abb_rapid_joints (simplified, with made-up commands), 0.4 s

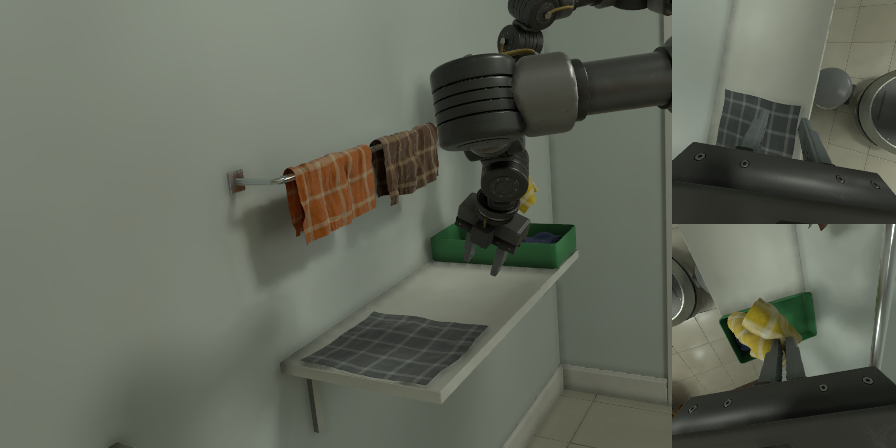R joints 117 27 -116 86 -69 10 59, 651 -248 1121, 30 0 -95, 95 0 30, 7. L joints 91 41 -107 119 -46 -24 64, 531 156 960, 40 -37 -84, -90 0 -43, 42. Torso joints 784. Base. Camera 41 1253 1339, 57 -79 -23, -82 -56 -12
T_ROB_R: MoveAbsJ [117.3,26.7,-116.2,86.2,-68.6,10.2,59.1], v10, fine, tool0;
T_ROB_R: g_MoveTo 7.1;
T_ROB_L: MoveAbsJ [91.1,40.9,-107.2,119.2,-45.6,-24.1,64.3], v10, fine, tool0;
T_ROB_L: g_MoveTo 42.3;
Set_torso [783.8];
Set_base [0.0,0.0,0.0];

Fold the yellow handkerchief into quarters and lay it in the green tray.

T_ROB_R: MoveAbsJ [116.1,21.0,-114.7,82.9,-70.8,13.2,61.6], v150, fine, tool0;
T_ROB_R: g_MoveTo 5.5;
